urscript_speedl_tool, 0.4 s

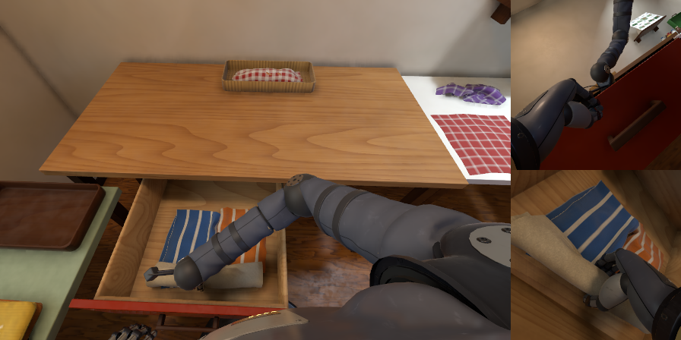R -165 760 136, 2 94 -35, -7 35 94, 50, tips 15 13 124, 21 79 126, 4 77 125, -12 80 121, -28 83 110. L -239 623 -13, 35 61 71, -28 79 -55, 0, tips 15 -43 124, 21 -53 125, 4 -51 125, -12 -51 121, -27 -53 109. Base. Head -18 54. Camera 1406, 0 81 59, 100 0 0

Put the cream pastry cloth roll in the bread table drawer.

speedl(in_tool([0.002, -0.013, -0.002, 0.00, 0.00, 0.00]), a=5) # right
rq_move(78) # right
set_thumb([0.000, -0.018, 0.000]) # right
set_index([0.000, 0.006, 0.001]) # right
set_middle([0.002, 0.026, -0.002]) # right
set_ring([0.000, 0.008, 0.001]) # right
set_little([0.002, 0.015, -0.001]) # right
speedl(in_tool([0.000, 0.000, 0.000, 0.00, 0.00, 0.00]), a=5) # left
rq_move(255) # left
set_thumb([0.000, 0.000, 0.000]) # left
set_index([0.000, 0.000, 0.000]) # left
set_middle([0.000, 0.000, 0.000]) # left
set_ring([0.000, 0.000, 0.000]) # left
set_little([0.000, 0.000, 0.000]) # left
set_base([0.000, 0.000, 0.000])
set_head([0.00, 0.00])
